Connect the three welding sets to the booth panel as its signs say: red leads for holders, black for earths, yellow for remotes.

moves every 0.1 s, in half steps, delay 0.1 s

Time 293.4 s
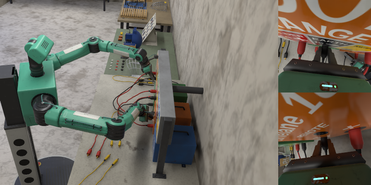C535 R538815617552571547497557418022e481744508 L541762664551586498496500400022e428719703

R496500500
R494500501 L495500498
hold
hold
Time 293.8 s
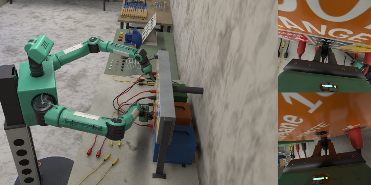C535 R538815617553570547497557418022e481744508 L541762664551586498496500400022e428719703

R492500502500500500521 L495500498500500500521
hold
hold
hold
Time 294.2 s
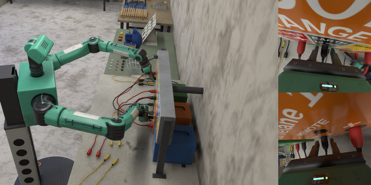C535 R537815618553571547497557418043e481744508 L540762664551586498496500400043e427719703

hold
hold
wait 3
R501500497
hold
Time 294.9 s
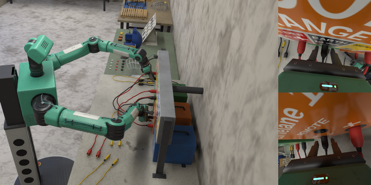C535 R537815618553571547497557418043e481744508 L540762664551586498496500400043e427719703

hold
R498500501
hold
R496498497 L496498500
R484484488 L485480501
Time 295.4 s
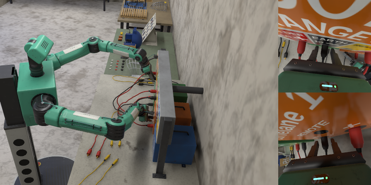C535 R538815618553571547497557418043e481744508 L540762664551586498496500400043e427719703

R473468476 L470460500
R460458456 L455442497500502500500
R454460436496500500500e479464436 L444438496500506500500
R451466422491502500500e475462432 L433450489500510500500e460470535
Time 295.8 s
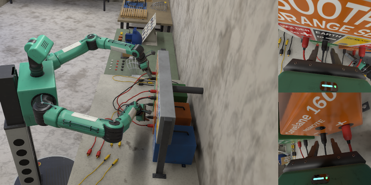C535 R532808610553571547497557418043e479742501 L534753664551586497495500400043e424716707

R450472416488504502500e470468432 L425468484500514500500e457476539
R447474415483506502500e470468437 L422486469498518501500e462490539
R443474415479510502500e471466447 L423500455499522503500e470498532
R443472424477514503500e476466463 L435512442501524502500e483502518
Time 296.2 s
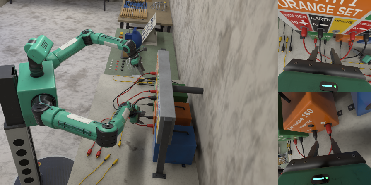C535 R521801593554575538493549413043e473734486 L518747659550586491484499401043e415711715

R443472433477516503500e481466474 L446518434500524500500e493504508
R452476449481514503500e487474484 L461518437500520500500
R465482464486512503500e494478497 L475512450500516500500
R481492481492508502500 L488508473
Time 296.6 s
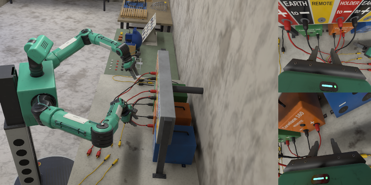C535 R511795580555580521483536408043e468728479 L508750646548586484469500405043e413711718

L495504491
hold
R498500501
hold
B500505494
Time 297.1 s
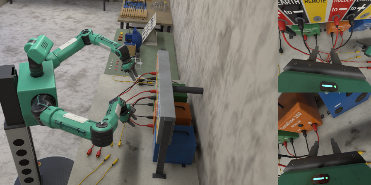C535 R509795579555581518481533408043e468726479 L507751644548586483466500406043e413711717

B500513484
B500523471
B500531460
B500539451
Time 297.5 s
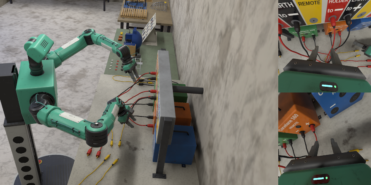C535 R506795574557581514474533409043e457726479 L509751639546586479459500409043e421711720

B500546442
B501553433
B502557427
B502561422
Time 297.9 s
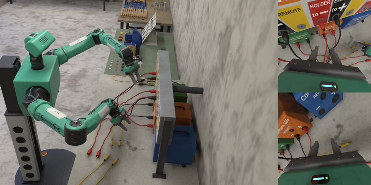C535 R495795565558581503457534416043e429726481 L511751629542586471443500418043e440711724

B502562421
B502562421
B502561422
B502559424
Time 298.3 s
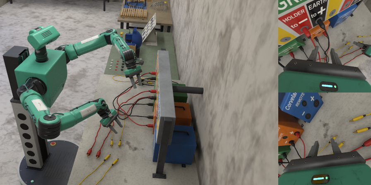C535 R481795558557581489439533428043e397726491 L511751616534586462425500434043e464711725

B502555429
B501550436
B500543445
B500535455
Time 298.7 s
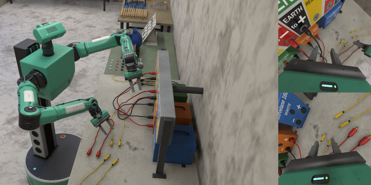C535 R469795554554581479427533440043e377726501 L509751606526586457415500448043e479711722

B500528465
B500519476
B500509488
hold
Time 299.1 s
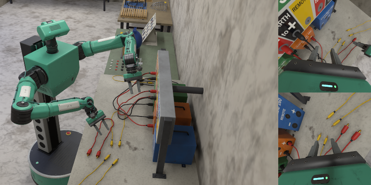C535 R463794553552581474422533447043e363726511 L507751601522586454410500456043e491711718

hold
R503506501497508504493 L498502479500506500493
R509510504495518507500 L498506458500514500500
R516516505493526513500 L500510436500520500500
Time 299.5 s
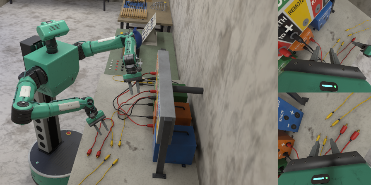C535 R463795553548582470418531452036e368726512 L507751596520586454408500460036e491712714

R519518506492530515500 L499510423500524500500
R518518508493532517500 L497510418500526500500e496518420
R516520509493534517500 L496510416500526500500e491518416
R516520509493534517500 L496510416500526500500e486520412
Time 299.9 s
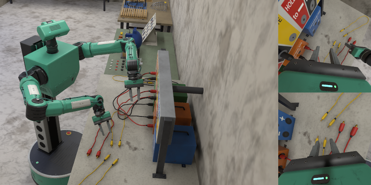C535 R468799554529585457406518471036e385725519 L506753579511587451402500478036e490716698

R518518508496534518500 L497512418500526500500
R518518508498534517500 L497518422500524500500
R515518510498532517500e562508544 L497522427500522500500
R512514509499526514500 L496522443500518500500
